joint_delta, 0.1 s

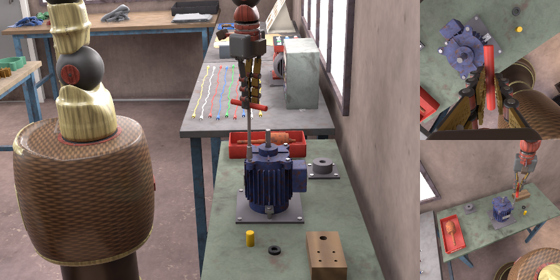R joints 23 -5 28 103 0 54 25, 460 -182 348, -1 0 -100, -75 -66 0, 13. Torso joints 258. Base. Camera 153 -1464 796, 14 91 -39, 98 -18 -5

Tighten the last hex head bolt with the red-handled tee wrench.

R500499500500499499308487 B500500500
